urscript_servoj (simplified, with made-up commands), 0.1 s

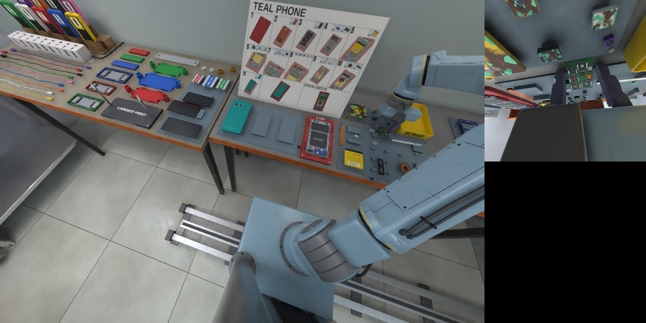R joints 41 37 37 92 -50 88 -22, 527 -155 835, -26 0 -97, 0 -100 0, 42. Torso joints 342. Base. Camera 0 204 1310, 44 14 -89, 31 -95 0
servoj([0.7091, 0.6533, 0.6470, 1.6069, -0.8716, 1.5369, -0.3890])
rq_move(107)
set_torso([0.342])
set_base([0.000, 0.000, 0.0000])

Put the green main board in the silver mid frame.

rq_move(139)
set_base([0.000, 0.000, 0.0001])
